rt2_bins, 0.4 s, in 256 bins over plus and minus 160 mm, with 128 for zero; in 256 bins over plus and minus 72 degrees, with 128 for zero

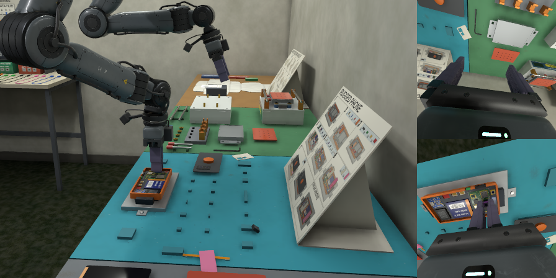R 103 -98 54, 0 1 -100, 1 100 1, 11. L 276 248 256, 34 0 -94, 0 100 0, 94. Base. Camera 313 -1079 458, -6 95 -31, 100 7 1

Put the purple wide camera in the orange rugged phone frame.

0 127 127 126 128 128 128 254 128 128 128 128 128 128 0 128 128 128
